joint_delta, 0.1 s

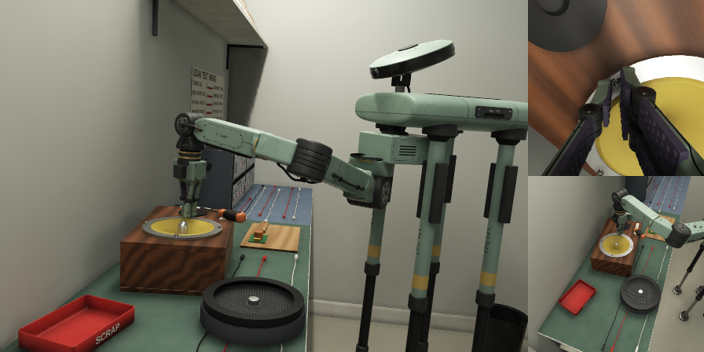R joints -42 107 83 86 73 98 94, 773 -31 154, 0 0 -100, -64 77 0, 8. Torso joints 612. Base. Camera 889 1227 462, -25 -95 -15, -97 25 7

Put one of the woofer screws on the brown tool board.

R493522521508477478208498 B500500500
